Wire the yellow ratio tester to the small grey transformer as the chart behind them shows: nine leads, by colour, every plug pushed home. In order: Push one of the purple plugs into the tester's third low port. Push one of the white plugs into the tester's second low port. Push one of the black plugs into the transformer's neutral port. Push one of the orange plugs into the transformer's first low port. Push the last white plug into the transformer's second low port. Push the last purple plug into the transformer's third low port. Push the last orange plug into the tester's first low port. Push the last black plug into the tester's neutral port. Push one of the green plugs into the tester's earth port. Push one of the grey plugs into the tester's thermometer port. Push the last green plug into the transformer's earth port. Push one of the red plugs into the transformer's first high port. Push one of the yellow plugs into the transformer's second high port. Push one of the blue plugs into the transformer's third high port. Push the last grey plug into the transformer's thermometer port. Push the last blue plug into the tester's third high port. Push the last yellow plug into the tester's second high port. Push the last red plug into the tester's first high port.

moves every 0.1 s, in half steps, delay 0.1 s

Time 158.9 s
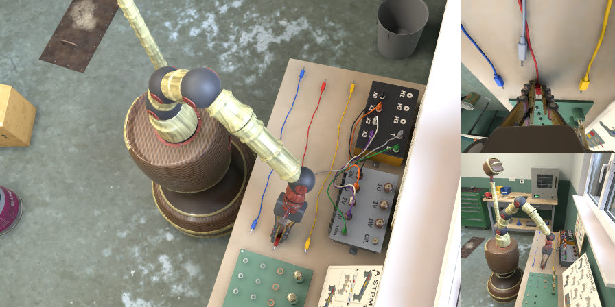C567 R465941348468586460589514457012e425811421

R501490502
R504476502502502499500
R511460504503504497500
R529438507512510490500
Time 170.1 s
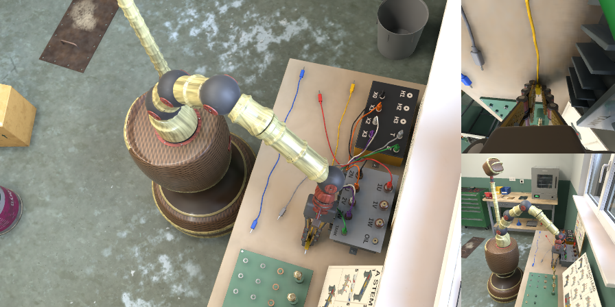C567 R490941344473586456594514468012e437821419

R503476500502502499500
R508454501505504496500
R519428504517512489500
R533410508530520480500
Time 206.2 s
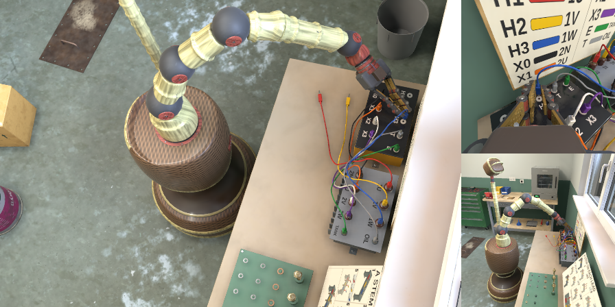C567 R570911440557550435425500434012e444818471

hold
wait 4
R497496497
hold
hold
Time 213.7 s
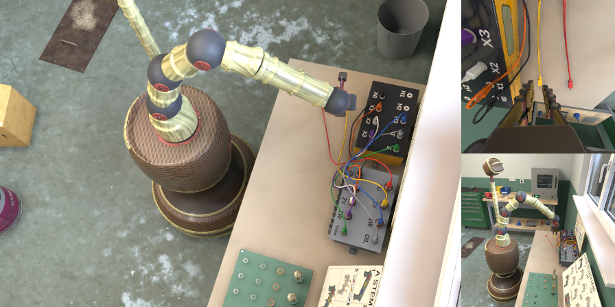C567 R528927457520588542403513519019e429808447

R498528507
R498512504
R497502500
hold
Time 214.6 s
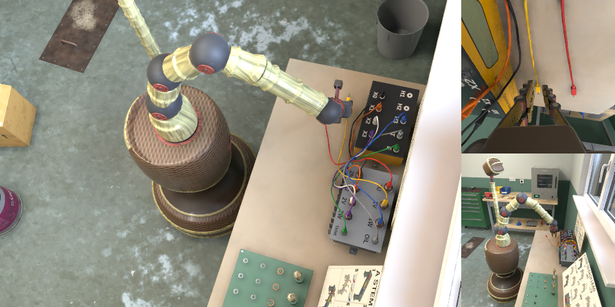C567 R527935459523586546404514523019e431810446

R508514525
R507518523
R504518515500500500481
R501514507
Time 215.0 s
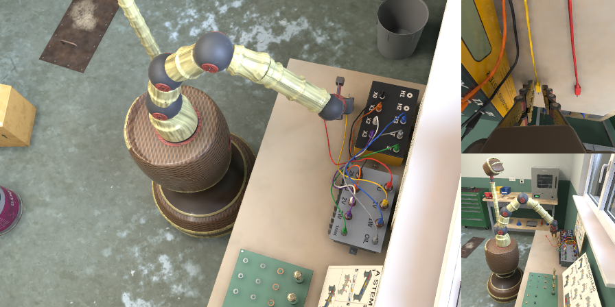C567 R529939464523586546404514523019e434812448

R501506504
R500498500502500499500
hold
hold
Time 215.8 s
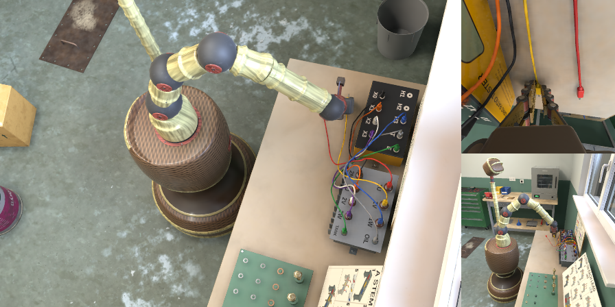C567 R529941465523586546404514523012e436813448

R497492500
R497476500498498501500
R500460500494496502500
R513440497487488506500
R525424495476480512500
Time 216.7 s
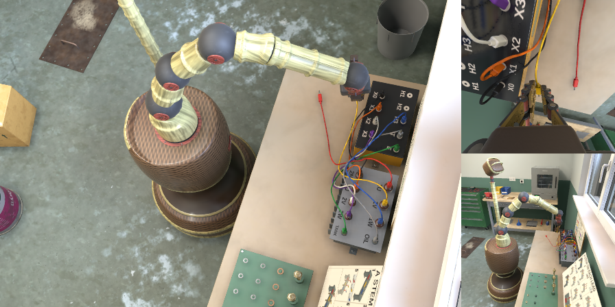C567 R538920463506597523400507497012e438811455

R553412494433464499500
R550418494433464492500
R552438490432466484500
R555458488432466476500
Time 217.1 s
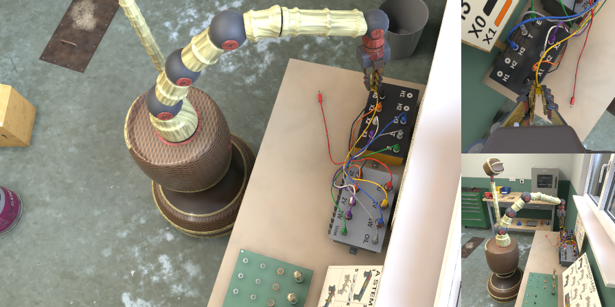C567 R550902462506597477405498470012e443814467

R561484482434464469500
R563502478441462464500
R559518476449464462500
R550528476460468465500
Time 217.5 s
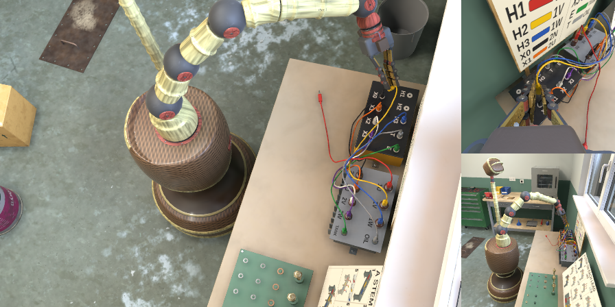C567 R563898458534573441415498448012e442815476

R539542478475476477500
R526550478486486486500
R516544481
R507534486
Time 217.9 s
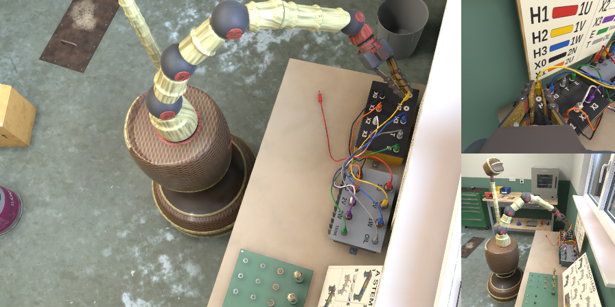C567 R573906454556551435424500435012e444819477

R501518492
R499506496
hold
R497498497
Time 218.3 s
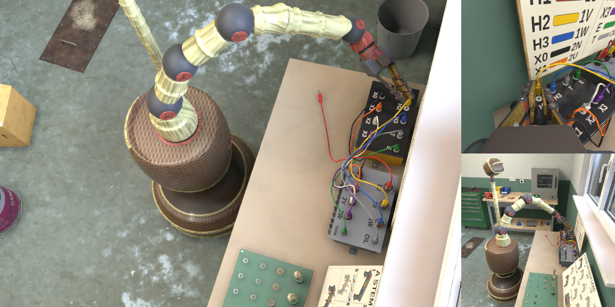C567 R574911452557550435425500434012e447822477

hold
hold
R499496498
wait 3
R497498500499500498500
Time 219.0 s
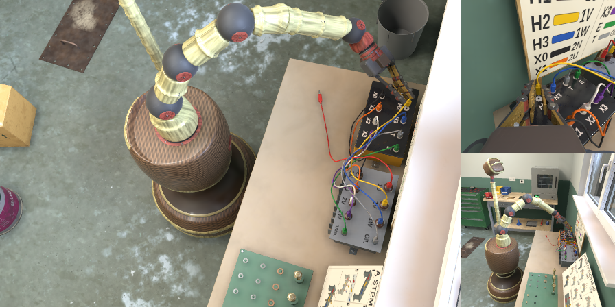C567 R574911452557550435425500434012e447822477

R497502500499500496500
R497508500
R497508500
R497508500
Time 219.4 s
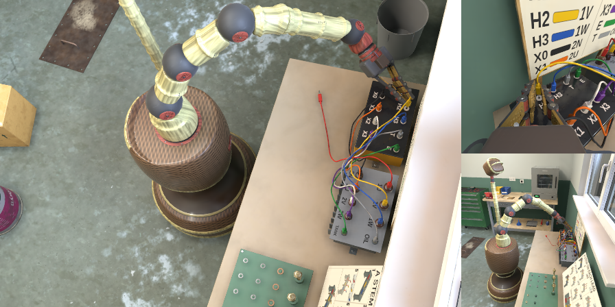C567 R574913452558549435425501434012e447823477

R496508498
R497508497
R497508497
R499510498
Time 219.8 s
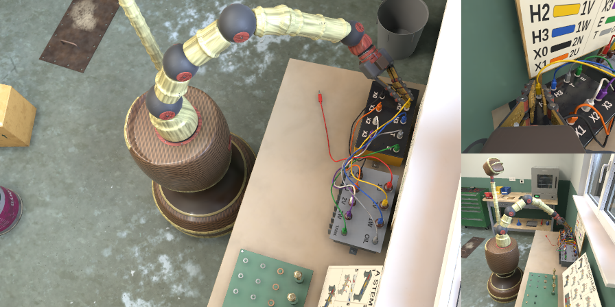C567 R574915452558549435425501434012e448824477

R499512498
R499514498
R499512498
R496514498
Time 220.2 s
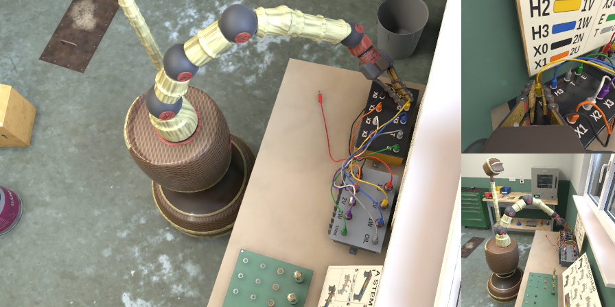C567 R574916452558548434425501434012e449825478

R497518497
R497522497
R497526497
R497524497
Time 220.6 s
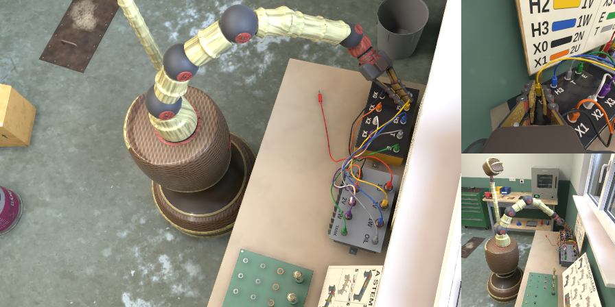C567 R574918452558547434425501434012e450826478

R497526497
R497530497
R499498498501500502500
hold
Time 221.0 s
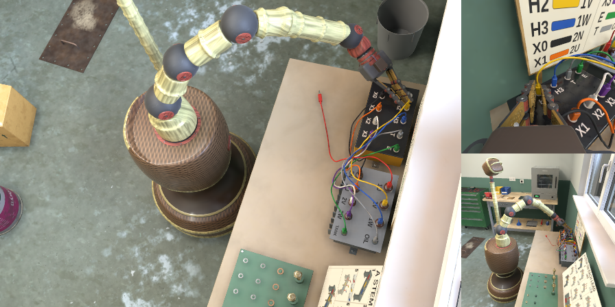C567 R574918452559546434424502435012e450827478

hold
R497498497503498500500
hold
hold
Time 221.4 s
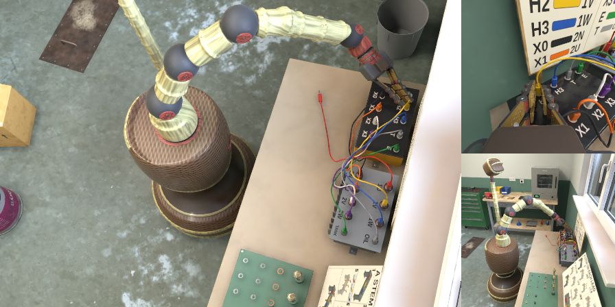C567 R574918452558548434425501434012e450826478

R497498497501500502510
R497498497501498502507
hold
hold
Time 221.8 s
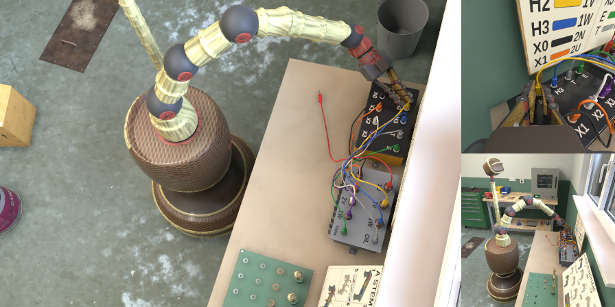C567 R574918452558549435425501434014e449826478

hold
hold
R497496500
R497496500
R494492502501502502500
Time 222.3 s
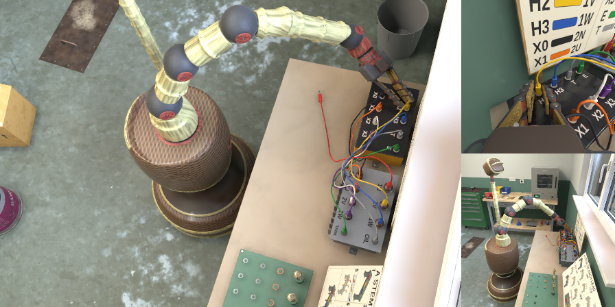C567 R574918452558549435425501434019e449825477

R488480510
R483460517506506508500
R480432522514516520500
R473414523524526532500
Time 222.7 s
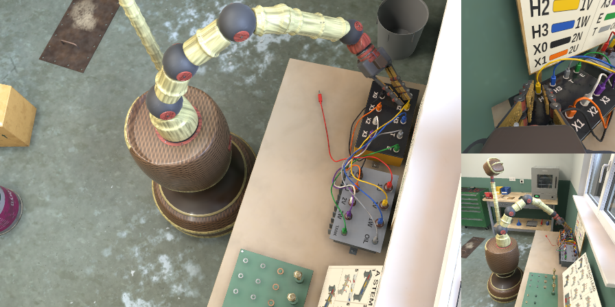C567 R572915454555552435424500435019e447823478

R458420522536534543500
R440438516546536548500
R415474511557536546500
R396508504565534539500
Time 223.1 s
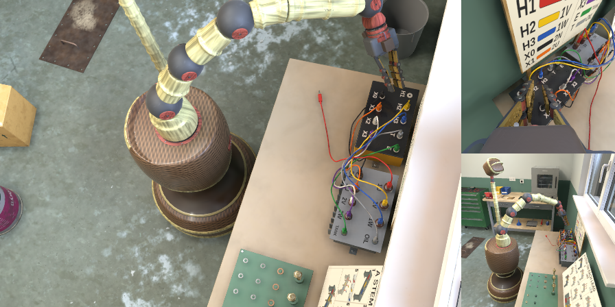C567 R563899459523578442412490453019e448820477

R387534499570532533500
R380552497572532523500
R375566498573532512500
R374568499574532500500
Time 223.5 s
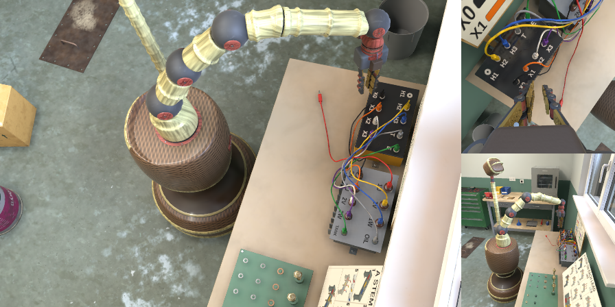C567 R540906460493599485406489468019e443814464

R372570504570532490500
R380572504562530484500
R404572508548526483500
R435568510532518486500
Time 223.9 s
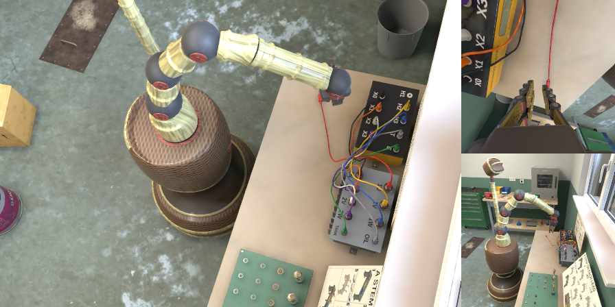C567 R514922461501593536401506488019e424804451

R465554511518510493500
R486536509
R497516505502502499500
R497506503
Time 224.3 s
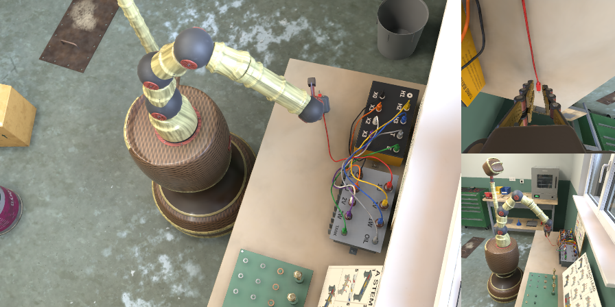C567 R505934464511586550401514499019e422805448

R496498501500500500500
hold
R499496498
hold
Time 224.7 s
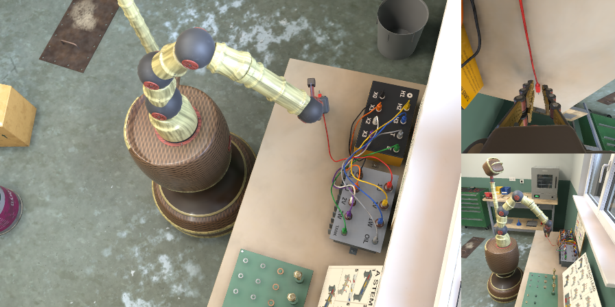C567 R505935464512586550401514499019e422805448

hold
R498498501
R498502507
R500508518500496500500
R502514527
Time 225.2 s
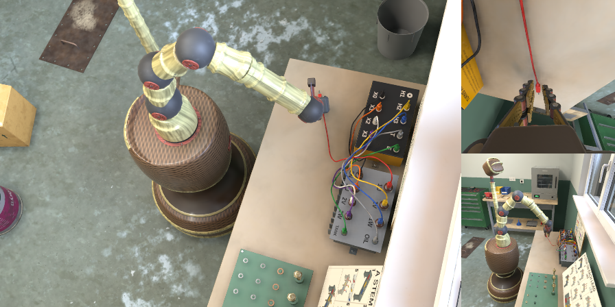C567 R505936465512586550401514499019e422806448

R502518524502496499500
R501518517502498499481
R501512507
R500506503
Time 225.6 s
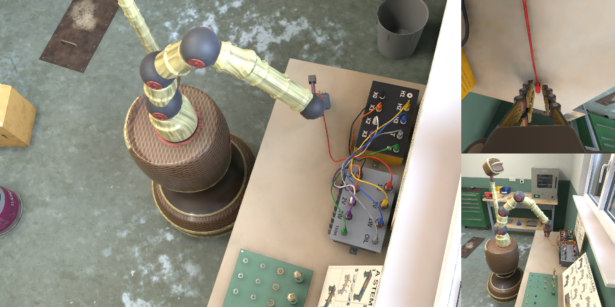C567 R506940470510586551401514496019e426808449

hold
hold
hold
hold
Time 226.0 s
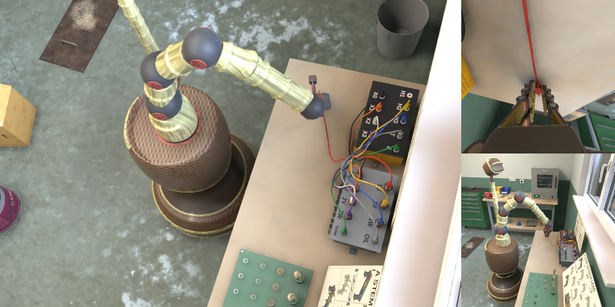C567 R506941470510586551401514496012e426808449

R497496500
R497492500
R499478498498498501500
R503462497494496502500
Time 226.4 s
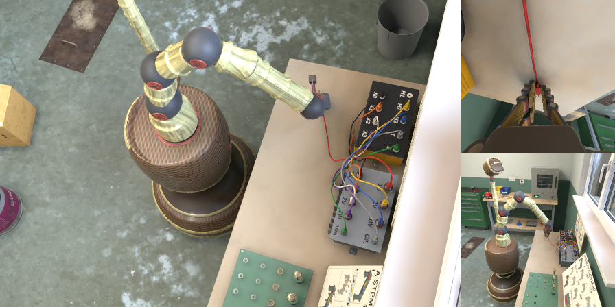C567 R506941470510586551401514496012e426808449

R523442496485490504500
R547428497475482508500
R576420496461474512500
R595420495447468511500
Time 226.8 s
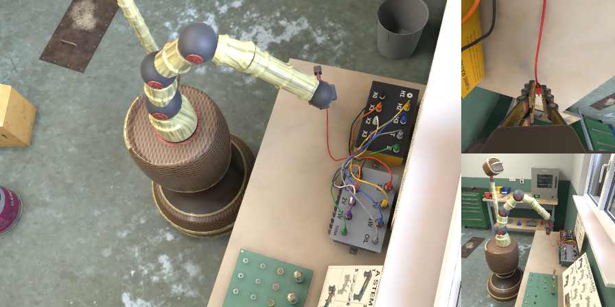C567 R511930470504591542401510488012e425805452

R605420497439468505500
R603418501435468497500
R596418502433468489500
R592424501432470479500
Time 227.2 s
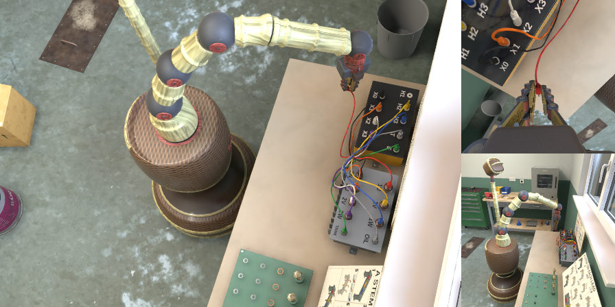C567 R533913469494600500407494464012e438810463

R591434499434470469500
R592446498438470461500
R593468495443468454500
R592492491447466450500
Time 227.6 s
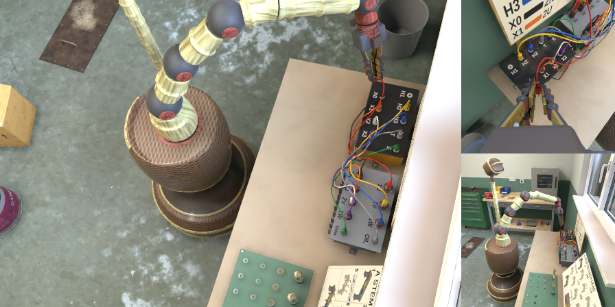C567 R553899469517588455415491449012e441814476

R585512489457466452500
R573524488467470458500
R552538484480478470500
R534546484490488482500
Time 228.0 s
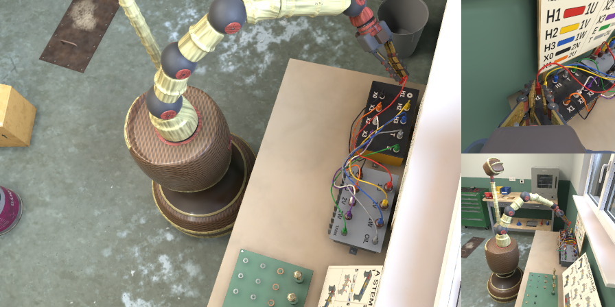C567 R572901467554558439426498433012e442818481

R518542484496494493500
R510534487
R504518492
hold
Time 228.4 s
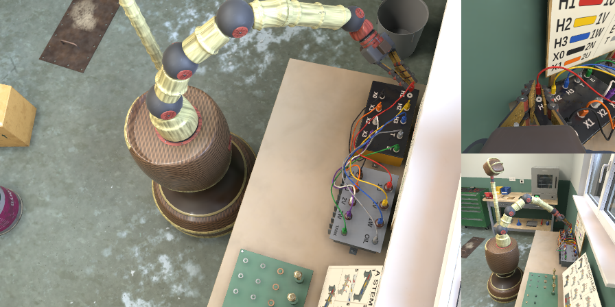C567 R578910464562550439430500429012e447823481

R497500497
hold
hold
hold
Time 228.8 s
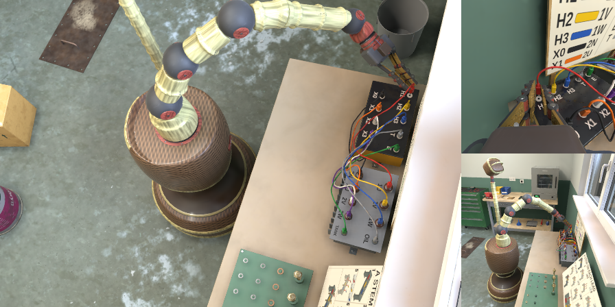C567 R578911464562550439430500429012e447824481

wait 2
R497500500500500497500
R496504501
R496508501500500497500
R497508500
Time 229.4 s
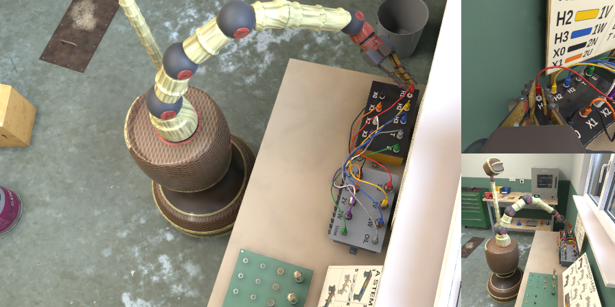C567 R578912464562550439430501429012e447824481

R499508498
R499506498
R496506498
R496508498
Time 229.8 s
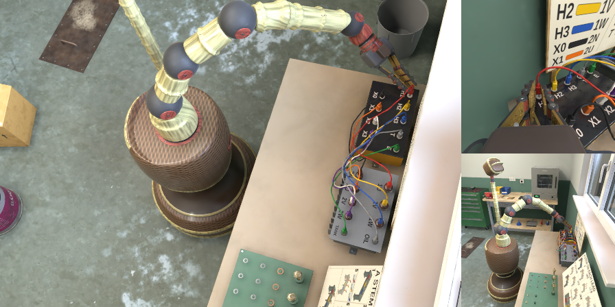C567 R578914464562549439430502429012e448825481

R497510500
R497514500
R499516498
R497512497
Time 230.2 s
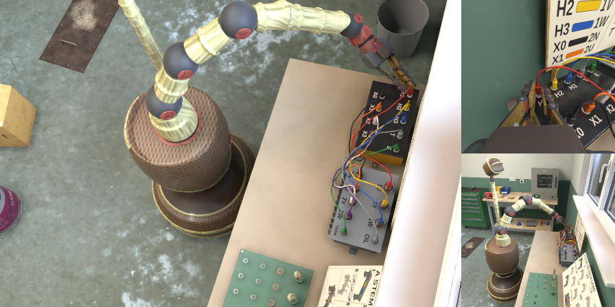C567 R577916464563549439430502429012e449826482

R497516497
R497520497
R497522497
R497526497
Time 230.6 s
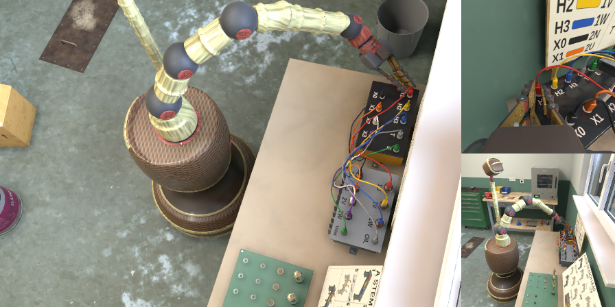C567 R577917464563548439430502429012e449827482

R497522497
R497528497
R497530497
R499498498501500502500
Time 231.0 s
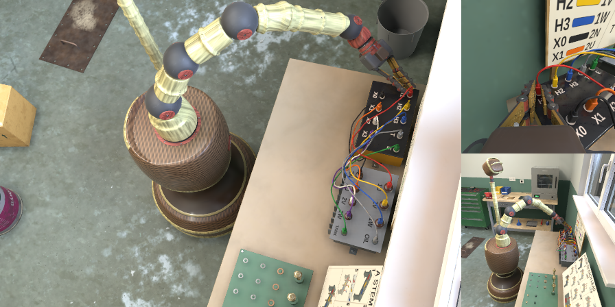C567 R578918464563547439430502429012e450828482

hold
R497498497503498503500
hold
hold
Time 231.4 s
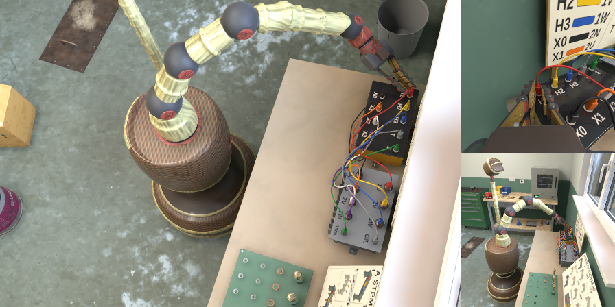C567 R578918464563548439430502429012e450828482

hold
R496496498500500500500
hold
hold
hold
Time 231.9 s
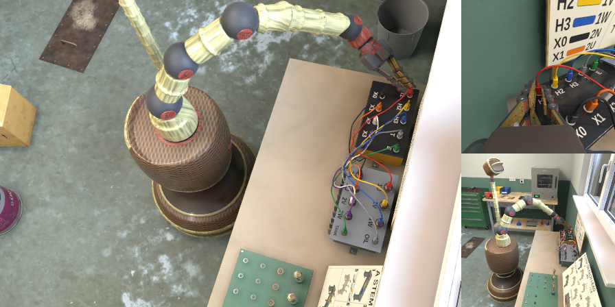C567 R578918464563548439430502429012e449827482

R499496498500500500510
R499496498500500500507
hold
hold
hold
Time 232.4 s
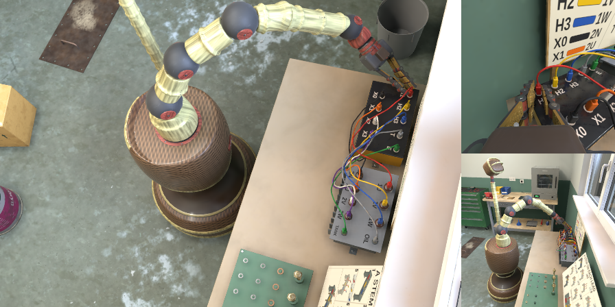C567 R578918464563548439430502429019e449827482

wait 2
R496496498501500502500
R494496500
R488486505501500502500
R482474513
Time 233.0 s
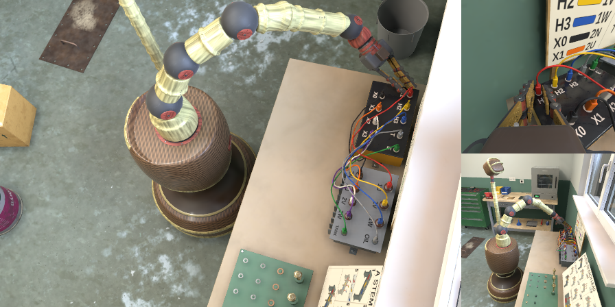C567 R577918464563549439430502429019e449827482

R477450519501500502500
R470430523503500503500
R462412517504500505500
R451412507505502506500
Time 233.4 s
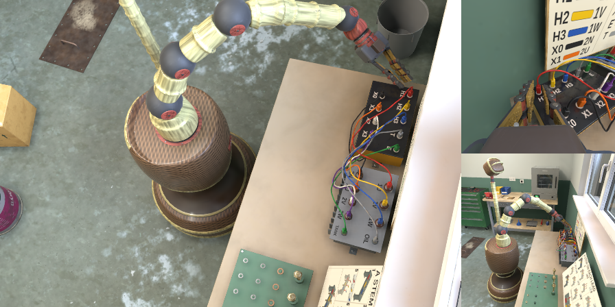C567 R573909468563550440430501428019e443821482

R431428490506502508500
R411448473506500508540
R396464457505500506540
R391472451505502506540
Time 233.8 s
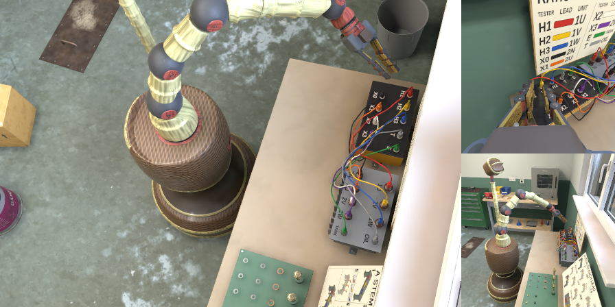C567 R559894467560555442430501428019e428808478

R386476449506502508540
R386478449505502509540
R386476449505502509540
R386476449505502509540
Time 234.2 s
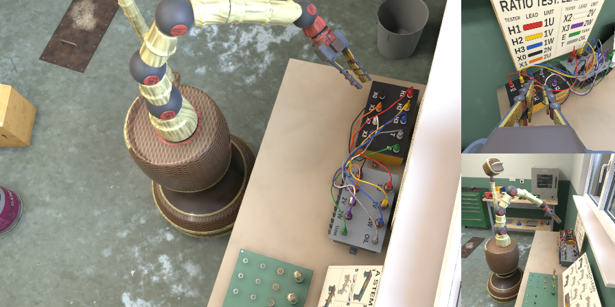C567 R535889457558560445430501428019e406798469

R388478451506502508540
R393480454506502508540
R412482462504502507540
R436486471502502506540
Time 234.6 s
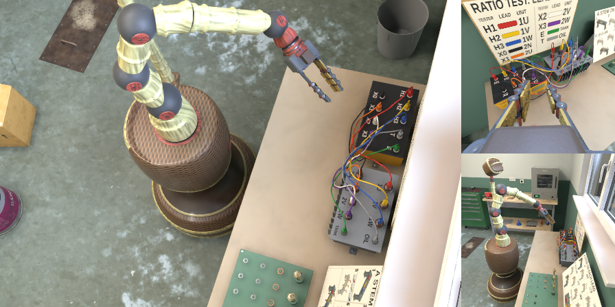C567 R511884447556564447431501428040e382793462

R465492483501504504540
R485496492501502502540
R495498497501502502540
R496498495501502502540
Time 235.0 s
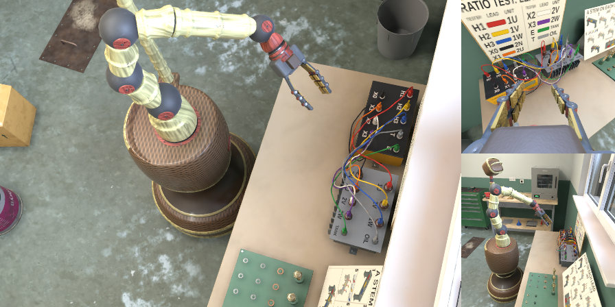C567 R502883444554566448430500428065e373792460

R497496497500500500540
R497496497500500500540
R496498498500500500540
R499498498500500500533
